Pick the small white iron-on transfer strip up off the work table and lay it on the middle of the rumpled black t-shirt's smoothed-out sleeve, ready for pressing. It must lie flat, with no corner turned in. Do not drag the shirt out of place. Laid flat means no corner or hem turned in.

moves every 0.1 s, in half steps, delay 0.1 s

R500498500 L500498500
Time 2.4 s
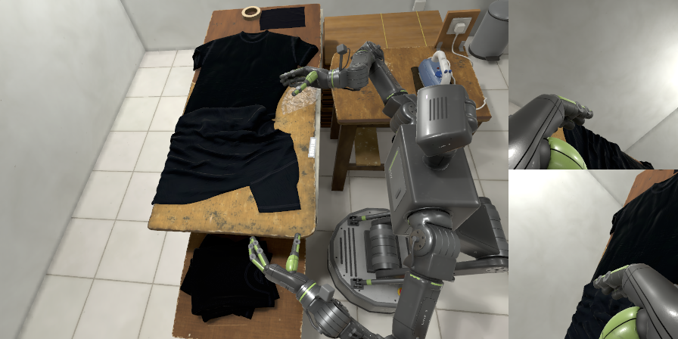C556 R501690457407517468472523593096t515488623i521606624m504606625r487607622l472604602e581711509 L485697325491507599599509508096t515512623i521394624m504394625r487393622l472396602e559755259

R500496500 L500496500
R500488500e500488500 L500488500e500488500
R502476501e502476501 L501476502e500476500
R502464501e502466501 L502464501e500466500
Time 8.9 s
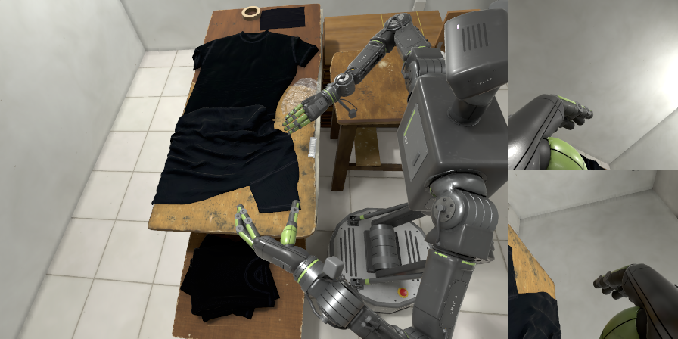C556 R505723440423564499461453421096t515488623i521606624m504606625r487607622l472604602e605687511 L485650325491507599599509508096t515512623i521394624m504394625r487393622l472396602e559707259

R502498499
hold
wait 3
R502496501
R504496501
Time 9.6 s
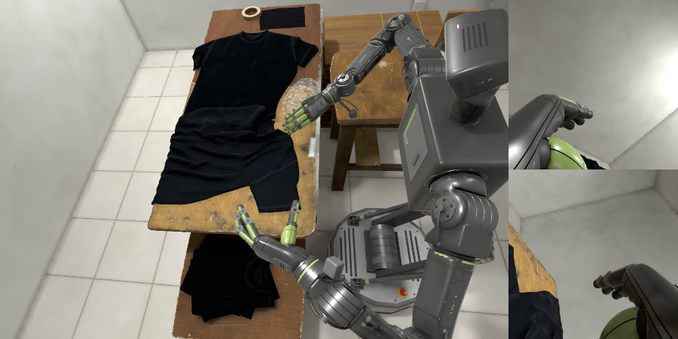C556 R505723440423564500461453421096t515488623i521606624m504606625r487607622l472604602e605687511 L485650325491507599599509508096t515512623i521394624m504394625r487393622l472396602e559707259

hold
R502498499
hold
hold
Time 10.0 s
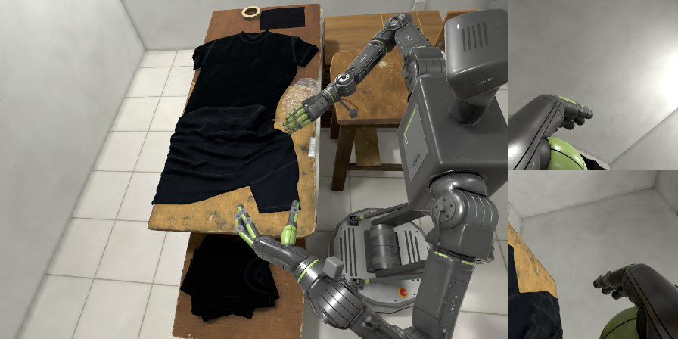C556 R506723440423564500461453421096t515488623i521606624m504606625r487607622l472604602e605686511 L485650325491507599599509508096t515512623i521394624m504394625r487393622l472396602e559707259

hold
R499498502498502501500
R495500504496506499500
R492504507495510497500e502530493
R491508511494512495500e507542489
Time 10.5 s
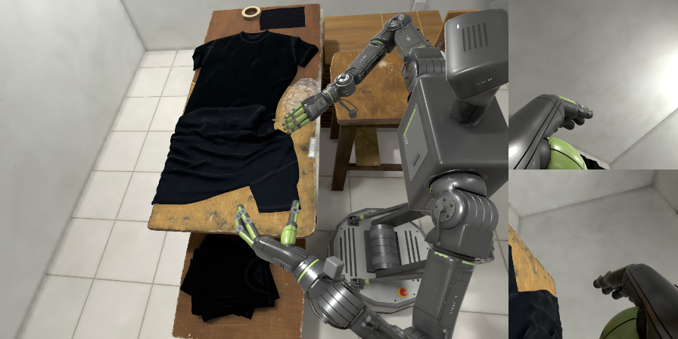C556 R505723441424565500459452423096t515488623i521606624m504606625r487607622l472604602e605688511 L485650325491507599599509508096t515512623i521394624m504394625r487393622l472396602e559707259

R491514517494516493500e511548486
R494518521493518490500e514552483
R499526523492518486500e518558478
R505536525490518482500e526562474
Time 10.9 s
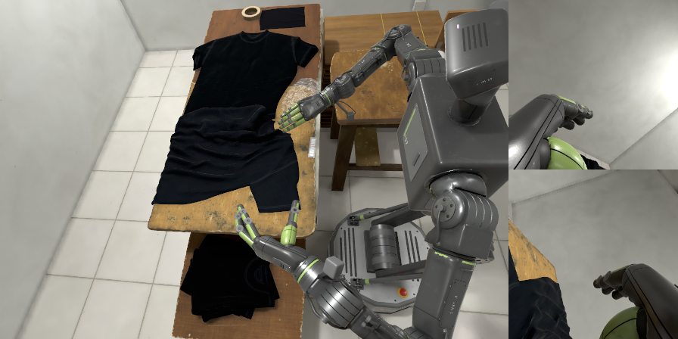C556 R503727444428569506448451430096t515488623i521606624m504606625r487607622l472604602e607698508 L485650325491507599599509508096t515512623i521394624m504394625r487393622l472396602e559707259

R512542528489516478500e532564468
R524548526490514474500e539562461
R535552525490510472500e546558457
R544550520488504472500e551552455
